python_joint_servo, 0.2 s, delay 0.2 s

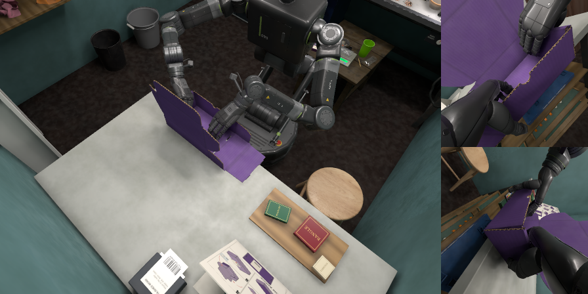R joints 76 40 -59 96 74 -55 -49, 615 -112 889, 59 -1 -81, 7 100 3, 17, tips 17 34 123, 21 67 125, 4 65 124, -13 64 121, -28 64 109. L joints 67 27 -51 107 38 -85 38, 560 67 869, 10 -3 -99, -94 34 -10, 82, tips 15 -7 126, 21 -101 125, 3 -107 123, -13 -94 122, -27 -95 107. Torso joints 190. Base. Camera 1083 430 1804, -41 -29 -86, -61 80 2
right.servo_j([1.329, 0.700, -1.035, 1.672, 1.298, -0.967, -0.861])
right.gripper.move(0.017)
right.move_thumb(0.017, 0.034, 0.123)
right.move_index(0.021, 0.067, 0.125)
right.move_middle(0.004, 0.065, 0.124)
right.move_ring(-0.013, 0.064, 0.121)
right.move_little(-0.028, 0.064, 0.109)
left.servo_j([1.176, 0.475, -0.896, 1.870, 0.669, -1.490, 0.670])
left.gripper.move(0.082)
left.move_thumb(0.015, -0.007, 0.126)
left.move_index(0.021, -0.101, 0.125)
left.move_middle(0.003, -0.107, 0.123)
left.move_ring(-0.013, -0.094, 0.122)
left.move_little(-0.027, -0.095, 0.107)
torso.move(0.190)
base.move(0.000, 0.000, 0.000)

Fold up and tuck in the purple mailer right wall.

right.servo_j([1.333, 0.698, -1.035, 1.666, 1.297, -0.972, -0.860])
right.gripper.move(0.000)
right.move_thumb(0.017, 0.063, 0.110)
right.move_index(0.020, 0.046, 0.118)
right.move_middle(0.004, 0.056, 0.122)
right.move_ring(-0.013, 0.059, 0.120)
right.move_little(-0.028, 0.062, 0.109)
left.servo_j([1.174, 0.466, -0.907, 1.839, 0.700, -1.510, 0.655])
left.gripper.move(0.076)
left.move_thumb(0.015, 0.002, 0.125)
left.move_index(0.021, -0.096, 0.126)
left.move_middle(0.004, -0.100, 0.125)
